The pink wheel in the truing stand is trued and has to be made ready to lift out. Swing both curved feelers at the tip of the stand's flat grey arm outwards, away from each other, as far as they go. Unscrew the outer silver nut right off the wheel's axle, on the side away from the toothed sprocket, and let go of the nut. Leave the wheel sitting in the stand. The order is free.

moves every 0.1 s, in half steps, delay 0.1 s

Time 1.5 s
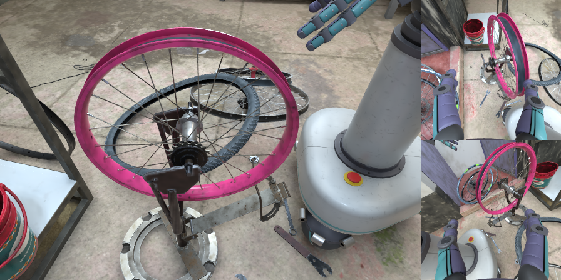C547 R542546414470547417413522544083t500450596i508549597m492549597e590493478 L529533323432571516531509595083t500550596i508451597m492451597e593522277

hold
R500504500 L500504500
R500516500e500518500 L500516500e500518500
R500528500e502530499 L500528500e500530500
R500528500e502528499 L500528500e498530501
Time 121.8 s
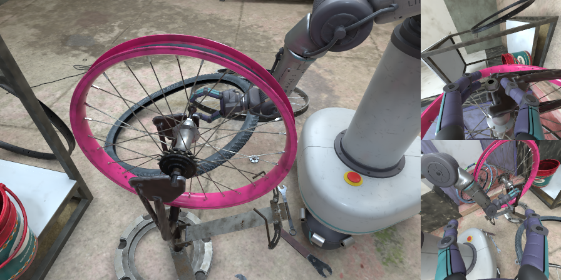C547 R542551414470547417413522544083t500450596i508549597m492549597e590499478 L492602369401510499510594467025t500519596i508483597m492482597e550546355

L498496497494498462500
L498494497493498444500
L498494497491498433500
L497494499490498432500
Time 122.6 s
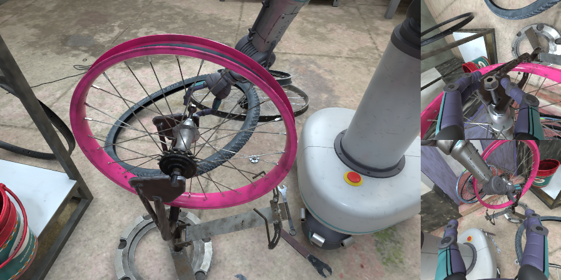C547 R542551414470547417413522544083t500450596i508549597m492549597e590499478 L491601368434575492571558460025t500519596i508483597m492482597e544521356

L499498503501500486500
L500498500499500494500
hold
hold
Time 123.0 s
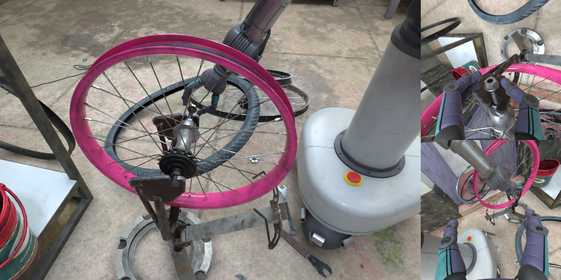C547 R542551414470547417413522544083t500450596i508549597m492549597e590499478 L491601368442581492576551459025t500519596i508483597m492482597e544521357

hold
Lt500495500i500504500m500504500
Lt500494500i500505500m500505500
Lt500494500i500505500m500505500
Lt500497499
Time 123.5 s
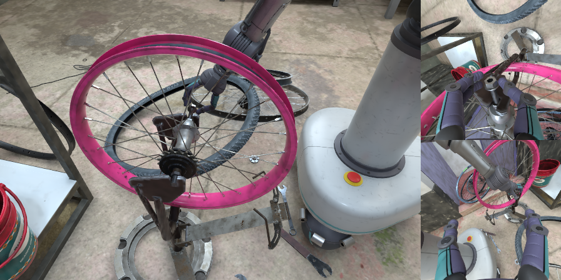C547 R542551414470547417413522544083t500450596i508549597m492549597e590499478 L491601368442581492576551459014t500513596i508487597m492487597e544521357

Lt500494498i500504499m500504499
L500500500t500490496i500507498m500507498
Lt500488495i500508497m500508497
Lt500491496i500505498
Lt500491497i500503499m500508497
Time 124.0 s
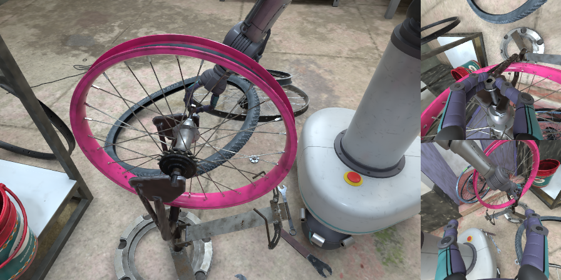C547 R542551414470547417413522544083t500450596i508549597m492549597e590499478 L491601368442581492576550459008t500510595i508494594m492488596e544521357

hold
L502498499500500507500
L501500497503500521500e498504492
L501502497506500538500t500493497i500499500m500506498
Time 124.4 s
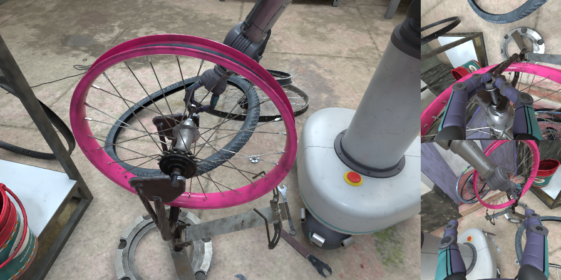C547 R542551414470547417413522544083t500450596i508549597m492549597e590499478 L492601368439579492574553459007t500510596i508496594m492488596e544521356

L502504499508502553500t500495498i500498501m500505499
L503504501509502567500t500496498i500497501m500504499
L502504499510502573500i500497501
L500504500510502573500t500496499
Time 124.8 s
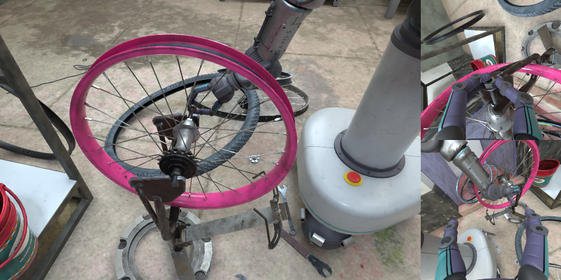C547 R542551414470547417413522544083t500450596i508549597m492549597e590499478 L492602368412548496546581462009t500511596i508494595m492488597e545532355

L500504500510502568500t500495498i500499500m500505498
L502504499508502558500t500492497i500502500m500506498
L502502499506502543500
L501500502503500526500t500491496m500506498
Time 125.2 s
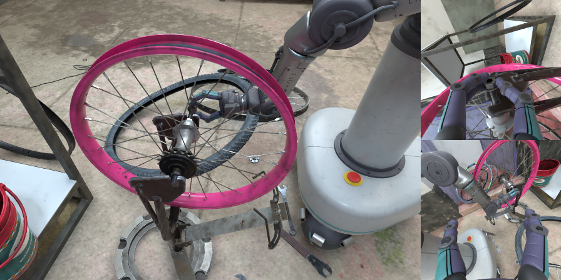C547 R542551414470547417413522544083t500450596i508549597m492549597e590499478 L492602368400504499504595468009t500511596i508493595m492489596e553551355

L500498504t500492497
L500498504499500494500
L500496504496500477500t500493498i500499500m500504499
L502496503497500474500t500494498i500498500
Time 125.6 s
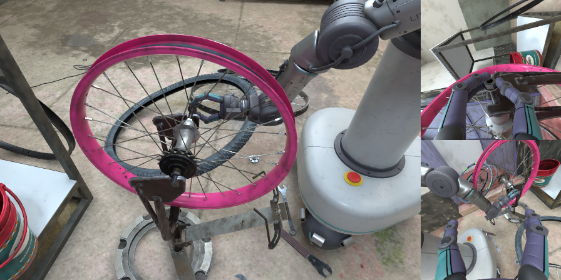C547 R542551414470547417413522544083t500450596i508549597m492549597e590499478 L492602369400501499501595468008t500511596i508494595m492489596e553550355

L501496502498500485500t500495498m500503499
Lt500495498i500498501m500502500
Li500498501m500501500
hold
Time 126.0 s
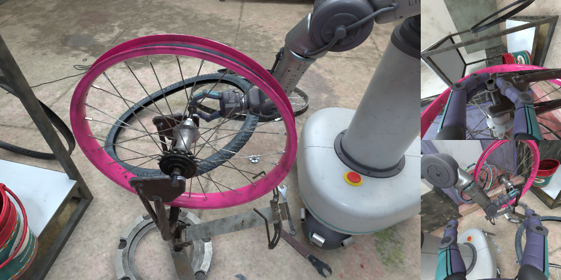C547 R542551414470547417413522544083t500450596i508549597m492549597e590499478 L492602369401510499510594467010t500512596i508492596m492489597e551546356

L501498502m500502499
hold
Lt500497499m500501500
Lt500499500m500500501
Lt500501500m500499500
Li500499500m500499500
Lt500501500i500498500m500498500
Li500498500m500498500
Lt500505499i500494500m500495500
Li500493500
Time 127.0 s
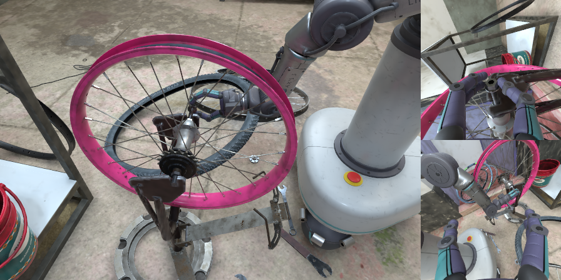C547 R542551414470547417413522544083t500450596i508549597m492549597e590499478 L492602369401510499510594467015t500514597i508490596m492487597e550546356

Lm500496500
Lt500501500i500496501
hold
hold
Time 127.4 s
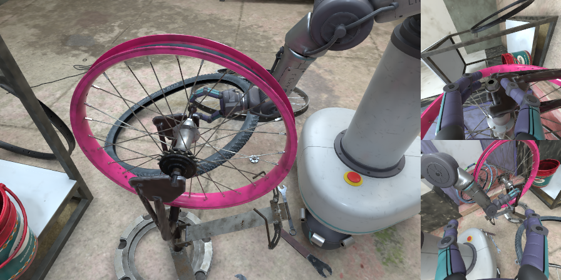C547 R542551414470547417413522544083t500450596i508549597m492549597e590499478 L492602369401510499510594467024t500518596i508483597m492483597e550546356

L499500498498500489500
L499498498496500472500
L499494498493498453500
L498494497492498438500
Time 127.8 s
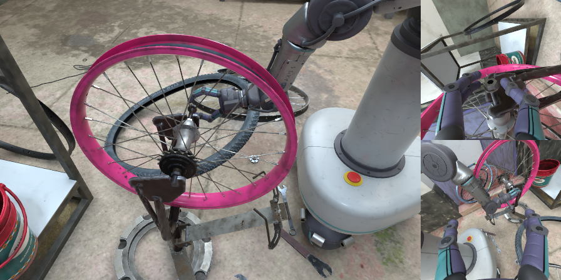C547 R542551414470547417413522544083t500450596i508549597m492549597e590499478 L492602369404529498528589465024t500518596i508482597m492482597e547537356

L498494497490498432500
L498494497490498432500
L497494499493498440500
L498496501495498452500e501472509
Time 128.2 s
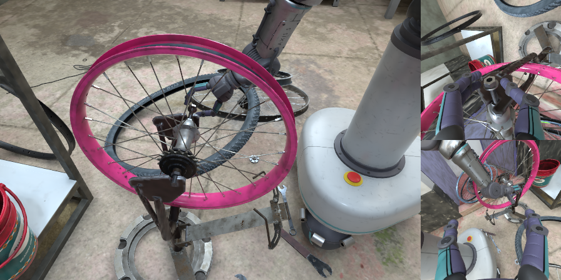C547 R542551414470547417413522544083t500450596i508549597m492549597e590499478 L491601368429570493566564460024t500518596i508483597m492482597e544523355

L499496503497500467500
L499498503498500480500
L498498501499500491500
hold
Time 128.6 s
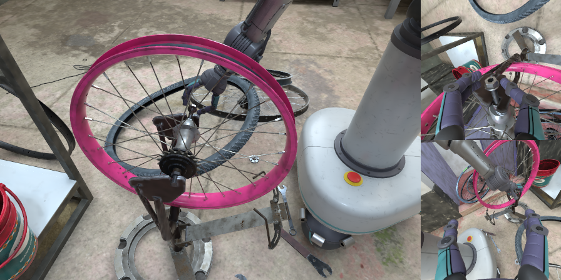C547 R542551414470547417413522544083t500450596i508549597m492549597e590499478 L491601368442581492576551459024t500518596i508483597m492482597e544521357

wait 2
Lt500496500i500504500m500504500
Lt500495500i500506500m500506500
Lt500495500
Lt500498499i500502499m500502499
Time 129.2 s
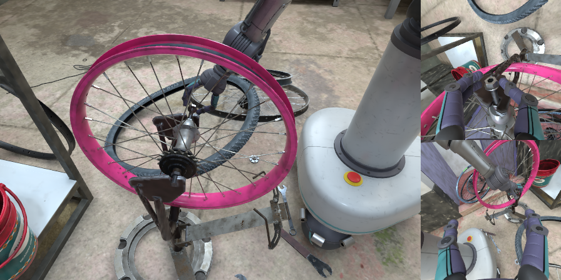C547 R542551414470547417413522544083t500450596i508549597m492549597e590499478 L491601368442581492576551459017t500515596i508486597m492486597e544521357

Lt500494498i500505498m500505498
Lt500490496i500507497m500507497
Lt500489496i500508498m500508498
Lt500492497i500504499m500507498
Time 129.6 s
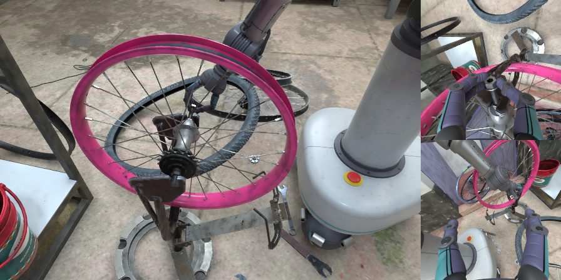C547 R542551414470547417413522544083t500450596i508549597m492549597e590499478 L491601368442581492576551459008t500511595i508494594m492489596e544521357

Lt500492497i500502500
Li500501500m500508497
Lt500491497i500502500
Lm500509497
L502500499500500507500
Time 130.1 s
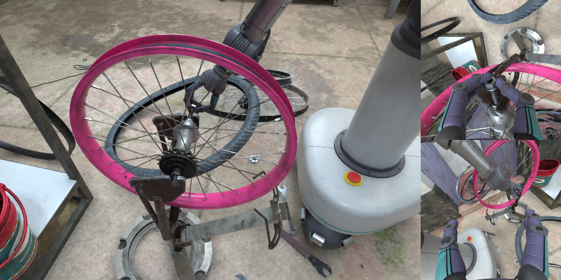C547 R542551414470547417413522544083t500450596i508549597m492549597e590499478 L491601368442581492576551459007t500511595i508496594m492489596e544521357

L503502498502500520500
L503502498503500537500t500492497i500499500m500507498e495516484
L502502499506502554500t500495498i500498500m500507498
L500504500510502566500t500497499i500497501m500506498
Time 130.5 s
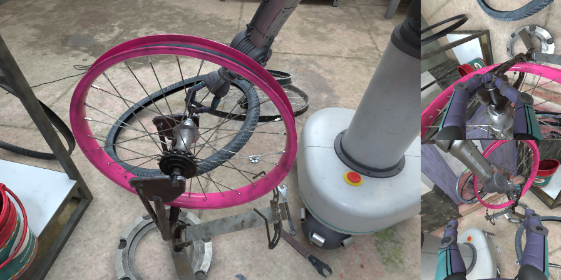C547 R542551414470547417413522544083t500450596i508549597m492549597e590499478 L492601368427568493565565460007t500510595i508496594m492488597e544524355

L501504502512502572500t500498499i500497501m500505498
L503504501510502573500i500497501
L502504499510504568500t500496499i500499501
L500504500508502558500t500493498i500501500m500506498
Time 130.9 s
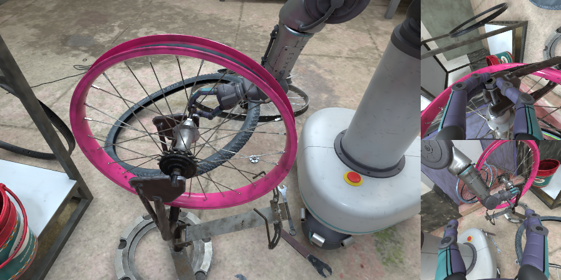C547 R542551414470547417413522544083t500450596i508549597m492549597e590499478 L492602368403524498523591465009t500512596i508493595m492489596e548542355

L500502500506502543500t500493497
L501500502503500526500
L502500503t500494498
L501498506499500494500
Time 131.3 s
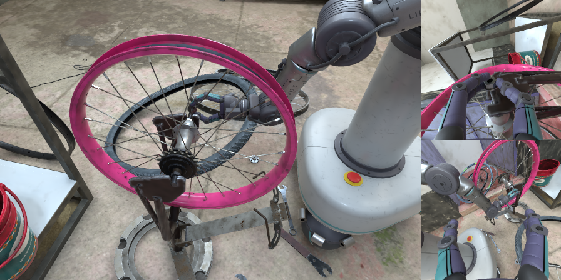C547 R542551414470547417413522544083t500450596i508549597m492549597e590499478 L492602368400497499497595469009t500512596i508494595m492489596e555554355

L500496504496500477500
L501496502497500474500
L501498502498500485500m500504499
Lt500494498i500499500
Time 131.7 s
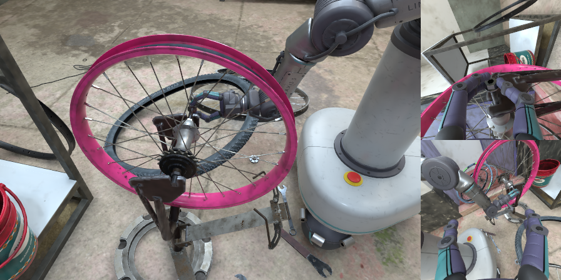C547 R542551414470547417413522544083t500450596i508549597m492549597e590499478 L492602369400510499509594467009t500512596i508494595m492490596e550546355

Lt500495498m500503499
Li500498500
Lt500496498m500503499
hold
Lt500498499m500502499
Lt500500501i500501500m500501500
Lt500501500i500501500m500499500
Li500499500
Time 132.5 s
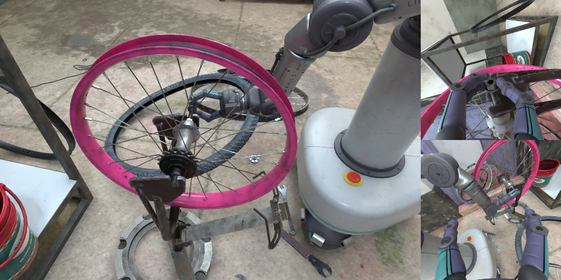C547 R542551414470547417413522544083t500450596i508549597m492549597e590499478 L492602369401510499510594467012t500514596i508493595m492488597e550546356

Lt500501500m500498500
Lt500501500i500498500
Lt500505500i500494500m500495500
Li500492501
Lm500496500
Li500495501
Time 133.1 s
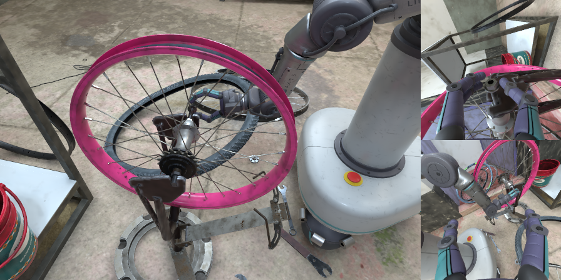C547 R542551414470547417413522544083t500450596i508549597m492549597e590499478 L492602369401510499510594467022t500518596i508486596m492484597e550546356

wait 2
Li500499500
hold
L500498500498500489500
L499496498496500472500
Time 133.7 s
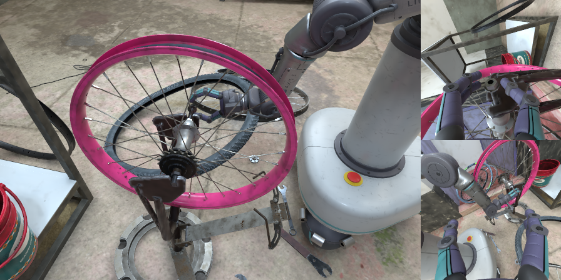C547 R542551414470547417413522544083t500450596i508549597m492549597e590499478 L492602369401513499513593467024t500519596i508483596m492482597e550545356

L498494497493498453500
L498494497492498438500
L498494497490498432500
L499494498490498432500
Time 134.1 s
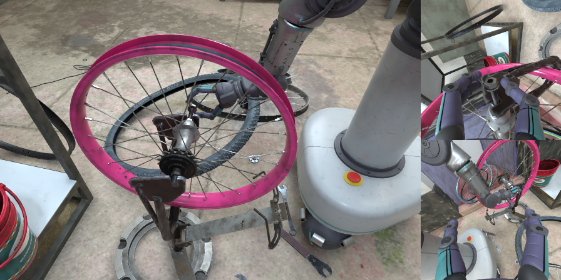C547 R542551414470547417413522544083t500450596i508549597m492549597e590499478 L491601368415552496549578462025t500519596i508483596m492482597e544528354

L497494499493498440500
L498496501495500452500
L499496503497500467500
L499498503498500480500
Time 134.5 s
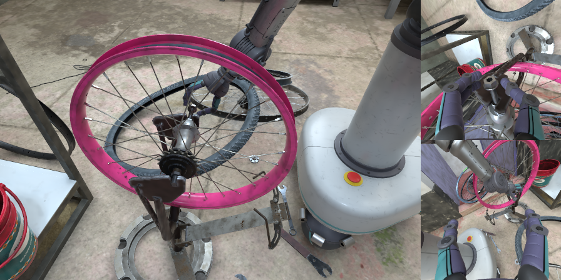C547 R542551414470547417413522544083t500450596i508549597m492549597e590499478 L491601368438578492574554459025t500519596i508483596m492482597e544521357

L498500501499500491500
L500500500500500496500
hold
hold
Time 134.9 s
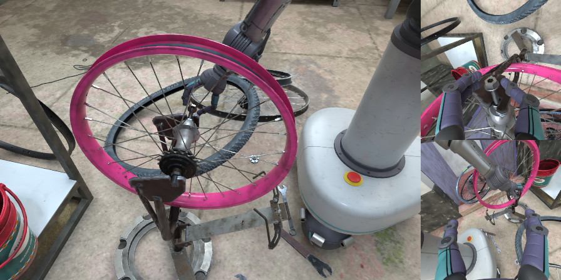C547 R542551414470547417413522544083t500450596i508549597m492549597e590499478 L491601369442581492576550459025t500519596i508483596m492482597e544520357

hold
Lt500496500i500503500m500503500
Lt500495500i500504500m500505500
Lt500495500i500504500
Lt500495500i500504500m500505500
Lt500498499i500501500m500501500
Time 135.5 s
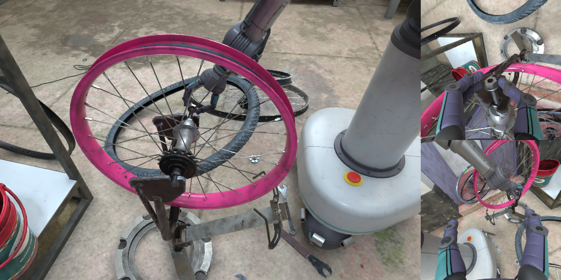C547 R542551414470547417413522544083t500450596i508549597m492549597e590499478 L491601368442581492576550459015t500514596i508487596m492487597e544521357

Lt500494498i500504499m500504499
Lt500492497i500505499m500505498
Lt500495498i500502499m500503499
Li500501500m500504499
Lt500495498
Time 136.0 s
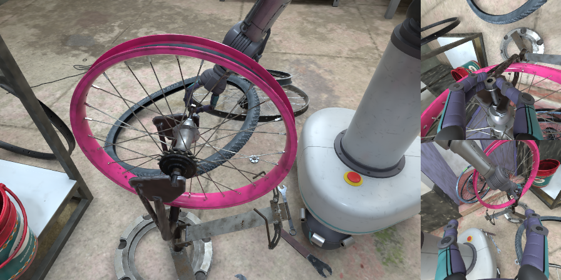C547 R542551414470547417413522544083t500450596i508549597m492549597e590499478 L491601368442581492576550459011t500512596i508490596m492488597e544521357

Li500501500
hold
L502500499501500509500e498502497
L502502496501500522500t500494498m500504499
L502502496503500537500m500505498e495516484
L502502499508500553500i500501500m500506498
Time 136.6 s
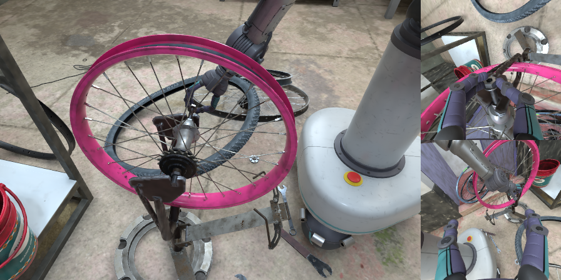C547 R542551414470547417413522544083t500450596i508549597m492549597e590499478 L492601368434574492570558459010t500511595i508491596m492488597e544522356

L503504501510502566500t500494498i500502499m500507497
L501504502510504573500m500508497
L501504502510504573500t500493498
L503504501510502568500t500496499i500499501m500504499
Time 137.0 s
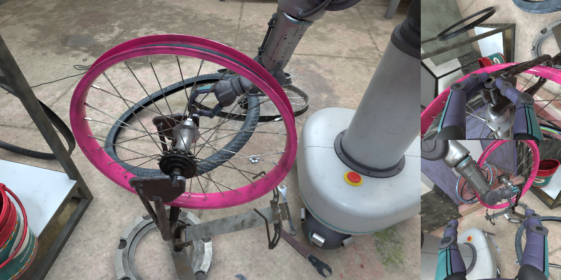C547 R542551414470547417413522544083t500450596i508549597m492549597e590499478 L491602368407536497534587464009t500511596i508493595m492489596e547537355

L502504499508502558500
L500502500506502543500
L501500502503500526500
L500498504i500499500
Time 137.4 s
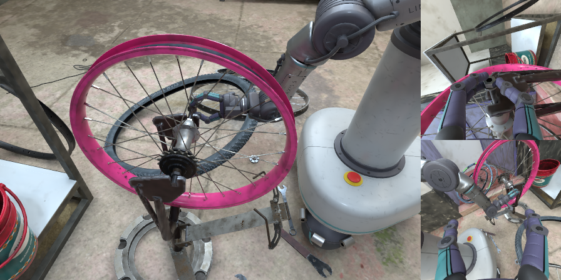C547 R542551414470547417413522544083t500450596i508549597m492549597e590499478 L492602368400497500498595469010t500512596i508492596m492489596e554553355

L500498504499500494500m500503499
L500496504498500476500
L501496502497500474500t500494498
Lt500493497i500502499m500504499
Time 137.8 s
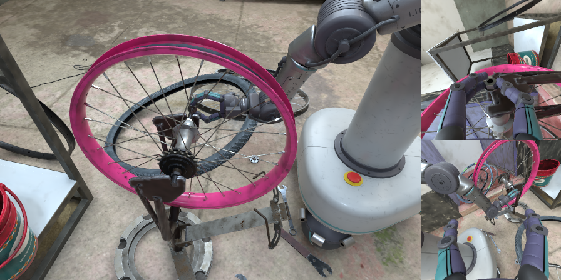C547 R542551414470547417413522544083t500450596i508549597m492549597e590499478 L492602369400507499507594468011t500512596i508491596m492489596e551547356

L500498500500500496500t500492497
Lm500505499
Lt500492497i500502500
hold
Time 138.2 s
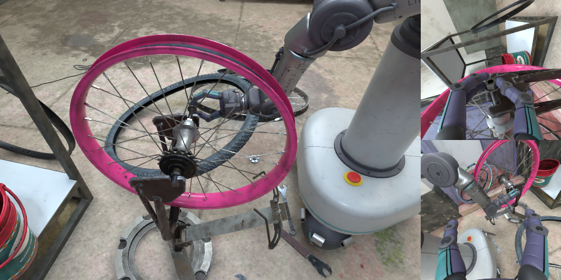C547 R542551414470547417413522544083t500450596i508549597m492549597e590499478 L492602369401511500510594467009t500512596i508493595m492489597e550546356

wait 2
L501498502t500493498i500499500m500503499
Lt500494498i500498500
Lt500495498m500502499
Lt500495498i500498500
hold
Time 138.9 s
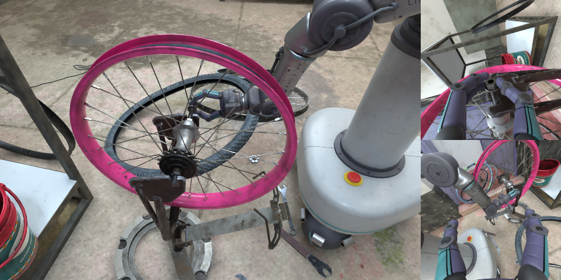C547 R542551414470547417413522544083t500450596i508549597m492549597e590499478 L492602369401511499510594467010t500512596i508492595m492489597e550546356

L500498500t500493497i500501500m500503499
Lt500491497i500502500m500505499
Lt500490496i500503499m500505498
hold
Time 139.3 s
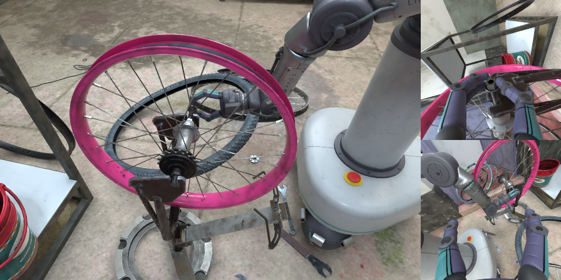C547 R542551414470547417413522544083t500450596i508549597m492549597e590499478 L492602369401511500510594467009t500512596i508493595m492490597e550546356

Li500501500
Lt500492497i500499500m500504499
Lt500496498i500499500m500502499
Lt500499500i500500499m500501500
Lt500501500i500499500m500499500
